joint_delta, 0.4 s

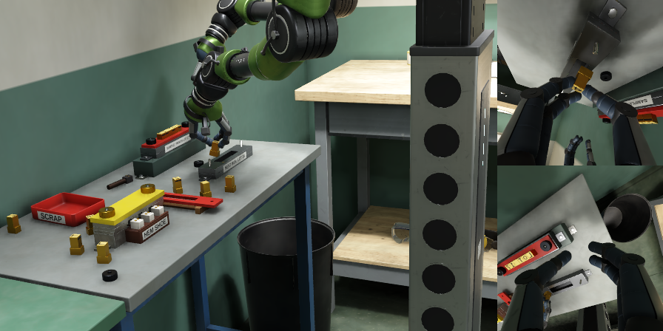R joints 21 16 75 45 -84 90, 589 -319 155, 12 4 -99, -41 -91 -9, 25, tips 0 -22 145, 12 21 147, -12 21 147. L joints -36 1 78 -22 -38 -97, 467 -98 80, 9 -55 -83, 94 33 -12, 4, tips 0 11 144, 12 -15 146, -12 -4 145. Torso joints 833. Base. Camera -311 1343 519, 41 -86 -30, -91 -41 -6

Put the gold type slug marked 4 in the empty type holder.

R500500500500500500501t500500500i500500500m500500500 L484503490496505506496t500494498i500508497m500502499 B500500500
